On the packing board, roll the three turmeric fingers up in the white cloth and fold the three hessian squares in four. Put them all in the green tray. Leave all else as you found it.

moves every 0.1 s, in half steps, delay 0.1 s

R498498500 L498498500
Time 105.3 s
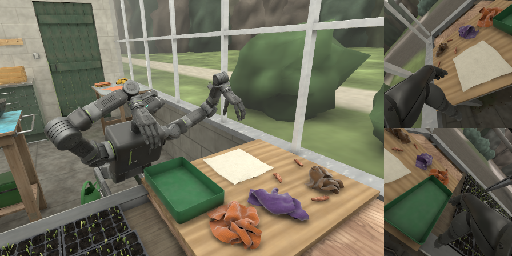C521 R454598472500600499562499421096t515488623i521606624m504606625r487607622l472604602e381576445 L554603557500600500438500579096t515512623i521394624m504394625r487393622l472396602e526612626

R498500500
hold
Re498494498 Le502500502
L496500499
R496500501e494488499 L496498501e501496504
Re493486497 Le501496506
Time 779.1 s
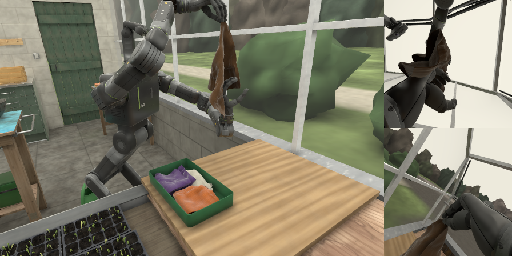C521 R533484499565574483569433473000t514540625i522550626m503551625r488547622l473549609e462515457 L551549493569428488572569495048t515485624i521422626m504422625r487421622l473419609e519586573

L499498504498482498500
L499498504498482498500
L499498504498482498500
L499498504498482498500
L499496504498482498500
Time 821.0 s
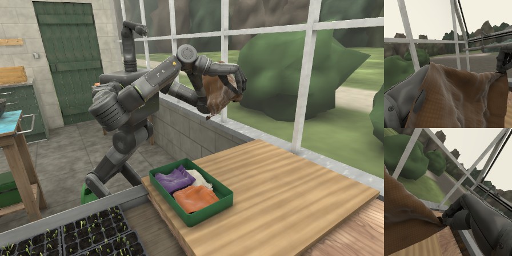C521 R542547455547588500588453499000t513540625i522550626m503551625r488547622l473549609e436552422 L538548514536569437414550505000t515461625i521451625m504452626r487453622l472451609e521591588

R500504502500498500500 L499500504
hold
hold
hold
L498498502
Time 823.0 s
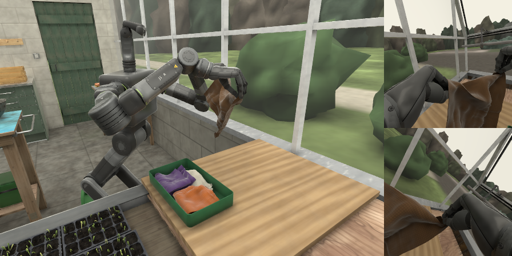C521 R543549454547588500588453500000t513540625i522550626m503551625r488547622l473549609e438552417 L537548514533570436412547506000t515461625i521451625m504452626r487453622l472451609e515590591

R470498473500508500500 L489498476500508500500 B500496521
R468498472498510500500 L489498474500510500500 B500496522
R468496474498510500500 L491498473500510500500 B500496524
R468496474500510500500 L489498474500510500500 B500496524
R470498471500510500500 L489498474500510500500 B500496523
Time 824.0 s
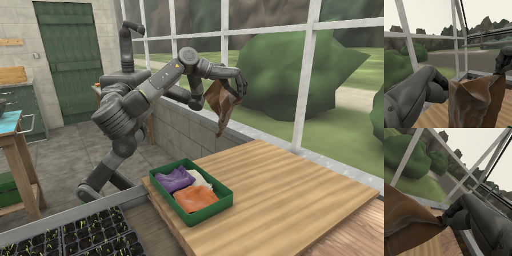C521 R542549454547588501588453500000t513540625i522550626m503551625r488547622l473549609e443553410 L537549514532570436412547507000t515461625i521451625m504452626r487453622l472451609e505589595

R468498472500510500500 L488498472500508500500 B500496523
R468498474498510500500 L489498474500508498500 B500497522
R471496475498508500500 L491498477500510498500 B500496522
R471496477500508500500 L491498477498510500500 B500496521
R473498475500508500500 L489498476498508500500 B500496520
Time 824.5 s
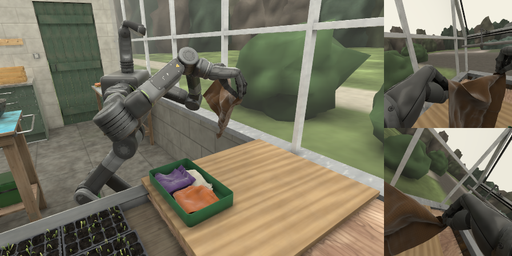C521 R542549454547588500588453500000t513540625i522550626m503551625r488547622l473549609e445553407 L538549514533570436412547507000t515461625i521451625m504452626r487453622l472451609e500589596

R473498475500508500500 L490498478500508500500 B500497519
R475496478500508500500 L490496480500506500500 B500497518
R478496482500508500500 L490496482500506500500 B500497517
R479496484500506500500 L493498483500506500500 B500497516
R480498483500506500500 L493498485500506500500 B500498514
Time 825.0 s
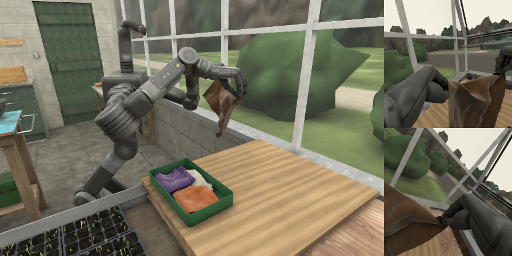C521 R542549454547588500588453499000t513540625i522550626m503551625r488547622l473549609e447553405 L537549514533570436412547506000t515461625i521451625m504452626r487453622l472451609e497589596

R483498485 L493498487500506500500 B500498512
R484498489498504500500 L494498489 B500498511
R486498491498504500500 L494498491500504500500 B500498510
R490496492500504500500 L497498493 B500499508
R493496493 L497498496500502500500 B500499506
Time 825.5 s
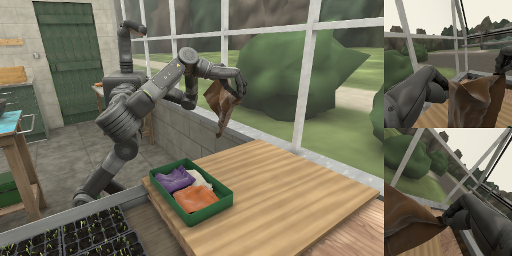C521 R542549454547588500588453500000t513540625i522550626m503551625r488547622l473549609e448553405 L537549514533570436412547507000t515461625i521451625m504452626r487453622l472451609e495588596

R493498497 L498498498 B500499504
hold
R496498501 L498498500
hold
hold
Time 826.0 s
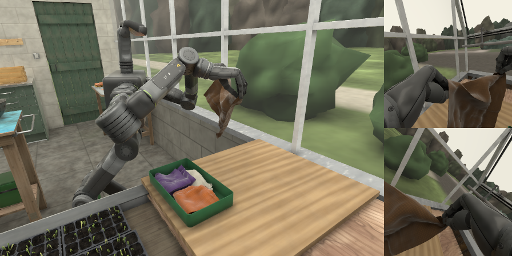C521 R542549454547588500588453500000t513540625i522550626m503551625r488547622l473549609e447553404 L537549514533570437412547506000t515461625i521451625m504452626r487453622l472451609e494588596

hold
hold
R499500506500498500500 L493500505500498500500e503496504
R502504510500494500500 L487504509500494502500e504490511
R503508516500492502500 L482508514502490502500e506484519
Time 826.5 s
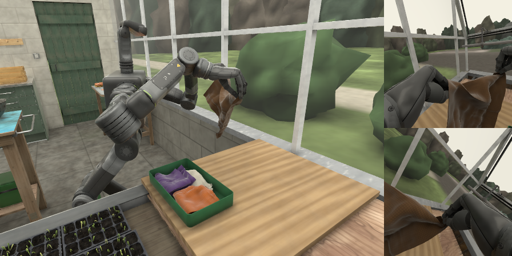C521 R542549455547588501588453502000t513540625i522550626m503551625r488547622l473549609e448553404 L536549514534570437411546505000t515461625i521451625m504452626r487453622l472451609e495587598

R503510518500490502500 L479510516502486502500e507478523
R504512520498488502500 L477512517502486502500e509474525
R504510520498488500500 L474512515503486504500e509470523
R504512520500490500500 L475512517505486503500e510466518
R504512520500490502500 L475510517505486503500e509466517
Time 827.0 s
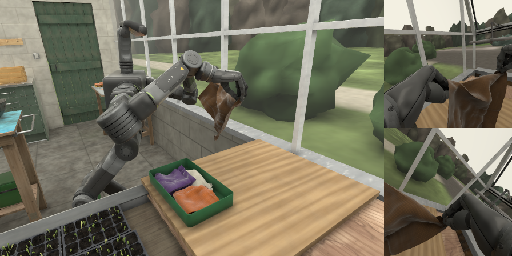C521 R544553459545589505588454511000t513540625i522550626m503551625r488547622l473549609e448554404 L530553518540573444411545494000t515461625i521451625m504452626r487453622l472451609e497580604

R504512520500488502500 L477512517503486504500e509466515
R506510519498488502500 L476512515502486502500e509464513
R506512519498488502500 L477514517502486502500e506462511
R504510520500488500500 L477510517503486504500e507460507
R504510520500490500500 L475510517505486503500e507460503
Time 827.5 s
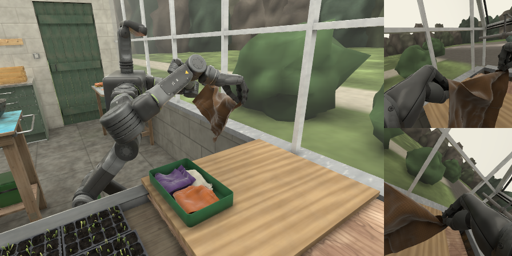C521 R545557464543590510587456521000t513540625i522550626m503551625r488547622l473549609e450554405 L525557522546575452411543483000t515461625i521451625m504452626r487453622l472451609e499571608

R503512518500490502500 L474512515505486503500e506460499
R506512519500488502500 L476512515503486504500e506460499
R506512519498488502500 L477512517503486504500e506460497
R504510520498490500500 L477512517505486503500e505460493
R504510520500490500500 L476512515505486503500e503444495
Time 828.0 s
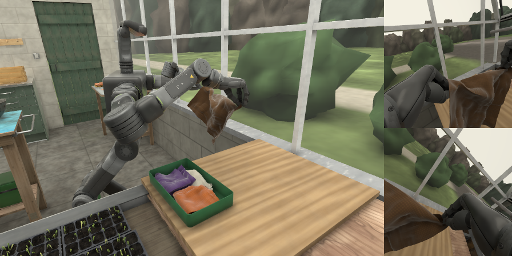C521 R547561469540591513586458530000t513540625i522550626m503551625r488547622l473549609e453555406 L519561527550577460413542473000t515461625i521451625m504452626r487453622l472451609e500560608

R504512520500488502500 L474512515503486504500e498414498
R503512518498488502500 L477512517503486504500e494404501
R503508514498492500500 L482508514502490502500e491422498
R502504510500494500500 L488504511502494502500e493452495
R501500504 L493500507502496502500e497476496
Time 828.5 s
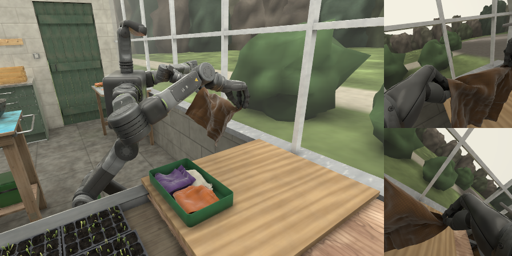C521 R548564473537591517583459538000t513540625i522550626m503551625r488547622l473549609e455555406 L514564530552579467416541464000t515461625i521451625m504452626r487453622l472451609e499541608

hold
R500496500
hold
hold
hold
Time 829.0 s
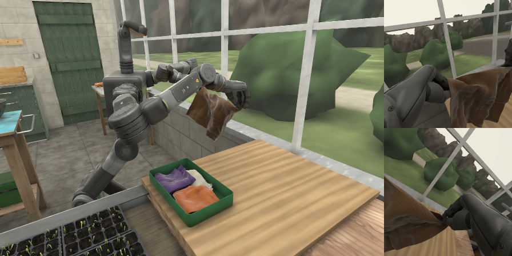C521 R548564474537591517583459538000t513540625i522550626m503551625r488547622l473549609e455556406 L514564530553579468416541464000t515461625i521451625m504452626r487453622l472451609e498540608

hold
hold
hold
hold
hold
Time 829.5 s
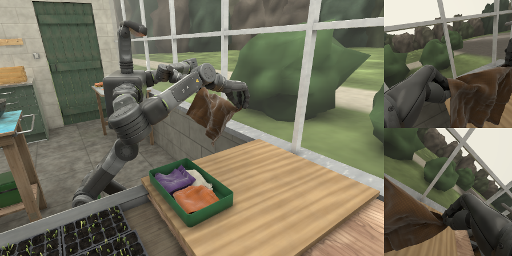C521 R548564474537591517583459538000t513540625i522550626m503551625r488547622l473549609e455556406 L514564530552579468416541464000t515461625i521451625m504452626r487453622l472451609e498540608

hold
hold
hold
hold
hold
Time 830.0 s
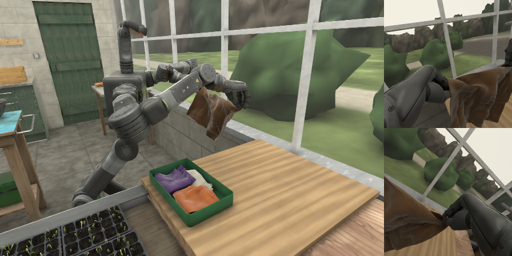C521 R548564474537591517583459538000t513540625i522550626m503551625r488547622l473549609e455556406 L514564530552579468416541464000t515461625i521451625m504452626r487453622l472451609e498540608

hold
hold
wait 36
R500492500 L500494500498508498500e496494513
R498488500 L502488498497516494500e491486528
R498482502 L504482499495522493500e486478543
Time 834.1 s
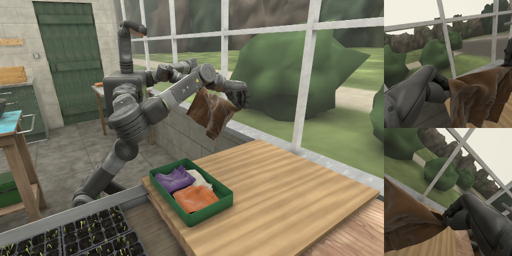C521 R548563474537591517583459538000t513540625i522550626m503551625r488547622l473549609e455555406 L514563529552578466416542466000t515461625i521451625m504452626r487453622l472451609e498538611

R496478503 L506480497494528489500e486490554
R496478503 L505480495497532486500e484496552
R499484504 L503484495503530483500e489508547
R499484504 L504484497504528481500e492520542
R498484502 L504486497504528481500
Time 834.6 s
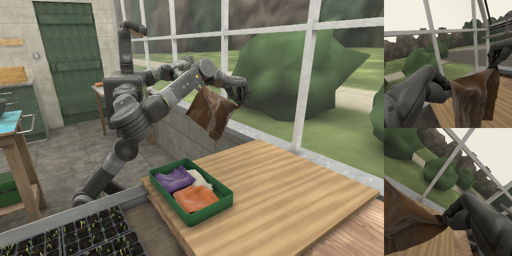C521 R548559474537591517583459538000t513540625i522550626m503551625r488547622l473549609e457555407 L516559528551572452415552488000t515461625i521451625m504452626r487453622l472451609e494538624

R496488503 L502490498506528480500
R497486505 L502490498506526478500
R499486504 L502488498508526478500
R498490502 L502490500510524478500
R498490502 L502490500510522476500
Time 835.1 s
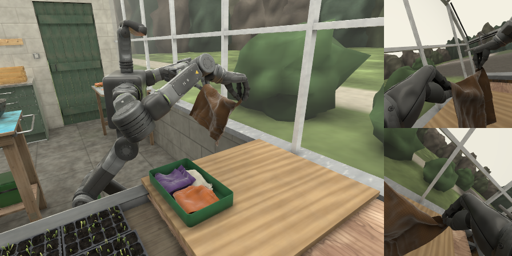C521 R548556474537591517583459538000t513540625i522550626m503551625r488547622l473549609e458554407 L517556526551566445427567512000t515461625i521451625m504452626r487453622l472451609e490541635

R496490503 L502490498510520476500
R496490503 L502492498510520476500e487502525
R498490502 L502492500510520476500e485500525
R499490504 L500492500510518476500
R499490504 L500492500511518473500
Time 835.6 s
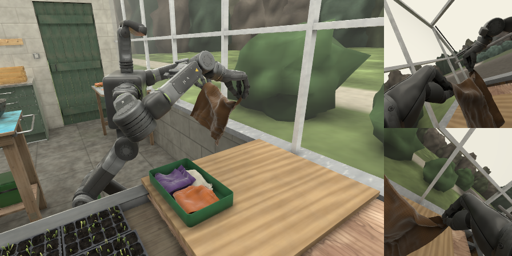C521 R547554474537591517583459538000t513540625i522550626m503551625r488547622l473549609e459554407 L518554525555559441448579532000t514461625i521452625m504452626r487453622l472451609e486542641

R498492502 L500496498511516473500
R498492502 L502494500511516473500
R496492503 L500494498511516473500
R496492503 L500494500513514473500e492498512
L500496500513514471500
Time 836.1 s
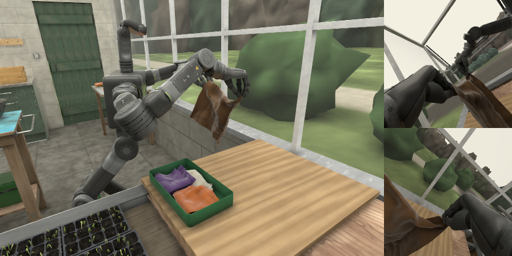C521 R547552474537591517583459538000t513540625i522550626m503551625r488547622l473549609e459554408 L518553524560552439475584547000t514461625i521452625m504452626r487453622l472451609e483543645

R498494502 L500494500511514471500
R498492502 L500494500511512471500
R498494502 L498496500513512471500
R498494502 L498496500513512471500e495502507
L500496500511510471500
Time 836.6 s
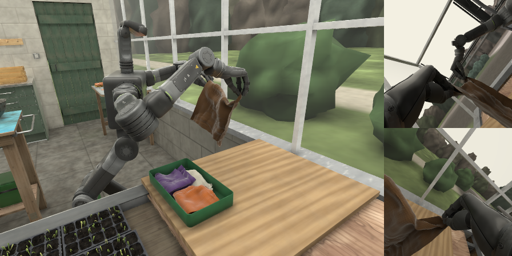C521 R547551475537591517583459538000t513540625i522550626m503551625r488547622l473549609e460554408 L519552523565543437504581559000t514461625i521452625m504452626r487453622l472451609e482545647

R498496502 L498498500511510471500
L498500502513510471500
R496494503 L498498502513508471500
L500498502513508471500
L500498500513508471500
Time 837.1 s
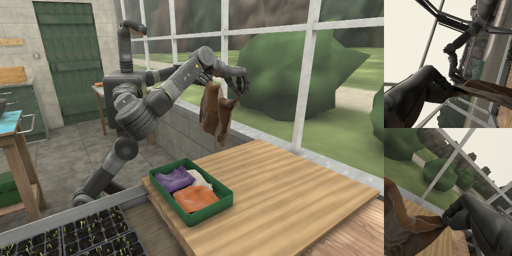C521 R547551475537591517583459538000t513540625i522550626m503551625r488547622l473549609e460553408 L519551523570532436530568567000t513461625i521452625m504452626r487453622l472451609e482549648

R498496502 L498498500512508469500m500505498
L498498500512508469500
R499496504 L498498502511506471500
L498500502510506469500
L498500502512506469500
